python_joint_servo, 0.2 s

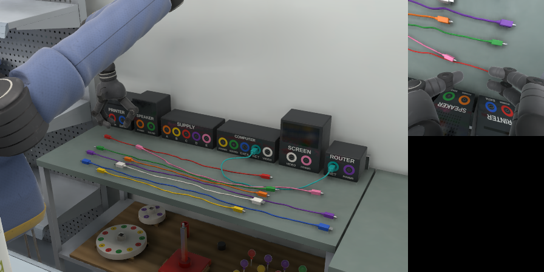R joints 111 -3 -115 96 -69 16 76, 688 178 72, 4 -10 -99, -34 93 -11, 47, tips 0 -36 161, 15 33 161, -15 33 161. Torso joints 675. Base. Camera -396 -1181 824, 68 60 -42, 65 -76 -2
arm.servo_j([1.930, -0.047, -2.004, 1.671, -1.205, 0.279, 1.334])
arm.gripper.move(0.047)
arm.move_thumb(0.000, -0.036, 0.161)
arm.move_index(0.015, 0.033, 0.161)
arm.move_middle(-0.015, 0.033, 0.161)
torso.move(0.675)
base.move(0.000, 0.000, 0.000)

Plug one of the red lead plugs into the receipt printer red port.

arm.servo_j([1.948, -0.054, -2.022, 1.678, -1.162, 0.282, 1.187])
arm.gripper.move(0.033)
arm.move_thumb(0.000, -0.032, 0.159)
arm.move_index(0.015, 0.023, 0.160)
arm.move_middle(-0.015, 0.023, 0.160)
torso.move(0.676)
